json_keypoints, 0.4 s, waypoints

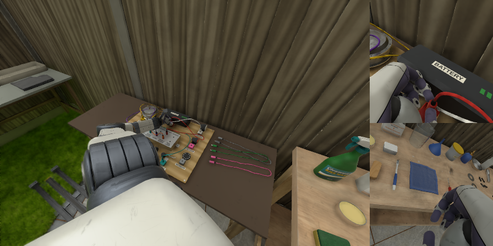R 392 -471 1202, 0 0 -100, 100 0 0, 6, tips 18 32 106, 18 62 108, 7 44 74, -10 40 66, -22 39 59. L 410 766 851, 70 -10 -70, -14 -99 0, 2, tips 14 -34 107, 19 -57 108, 6 -45 63, -11 -43 56, -22 -42 51. Base. Head 58 43. Camera 93 70 1557, 38 62 -69, 85 -52 0
{"right": {"points": [392.2, -470.7, 1322.0, 378.4, -471.0, 1202.0, 404.9, -471.0, 1201.9], "thumb": [18.1, 31.5, 106.2], "index": [18.2, 62.4, 107.9], "middle": [6.6, 43.5, 73.9], "ring": [-9.8, 40.3, 66.0], "little": [-21.5, 39.5, 59.4]}, "left": {"points": [325.9, 777.7, 935.6, 408.9, 755.1, 851.1, 411.9, 776.8, 851.1], "thumb": [13.7, -34.0, 106.8], "index": [19.1, -56.6, 108.3], "middle": [6.5, -45.1, 62.9], "ring": [-10.6, -42.8, 55.6], "little": [-22.4, -41.7, 50.5]}, "base": [0.0, 0.0, 0.000], "head": [1.020, 0.759]}

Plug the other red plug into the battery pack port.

{"right": {"points": [392.4, -471.2, 1321.2, 378.3, -470.8, 1201.2, 405.7, -470.8, 1201.1], "thumb": [18.0, 31.3, 106.3], "index": [18.2, 62.0, 107.4], "middle": [6.6, 43.9, 73.6], "ring": [-9.8, 40.2, 65.6], "little": [-21.5, 39.5, 59.2]}, "left": {"points": [326.1, 779.2, 932.5, 408.4, 758.2, 847.1, 411.0, 779.2, 847.1], "thumb": [17.2, -52.9, 95.3], "index": [23.2, -36.2, 91.0], "middle": [6.4, -45.1, 62.8], "ring": [-9.8, -43.1, 56.4], "little": [-21.3, -41.6, 50.6]}, "base": [0.0, -0.1, 0.000], "head": [1.018, 0.759]}
